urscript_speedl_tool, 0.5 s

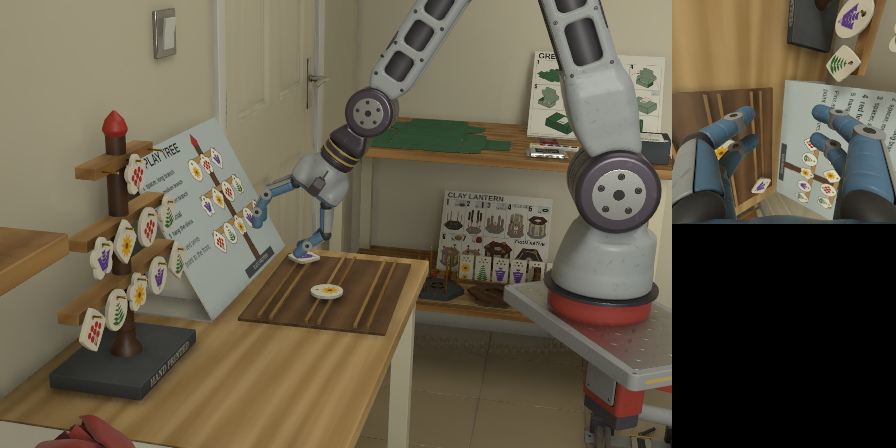R -79 458 1403, -56 82 8, -82 -57 10, 63, tips 19 -40 146, 18 39 146, -18 40 146, -18 -40 146. Base. Camera 614, 1 30 95, 100 -2 0

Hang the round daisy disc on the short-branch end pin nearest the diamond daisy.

speedl(in_tool([-0.122, -0.114, 0.042, 0.67, -0.02, 0.03]), a=5)
rq_move(127)
set_thumb([0.000, 0.000, 0.000])
set_index([0.000, 0.000, 0.000])
set_middle([0.000, 0.000, 0.000])
set_ring([0.000, 0.000, 0.000])
set_base([0.000, 0.000, 0.000])
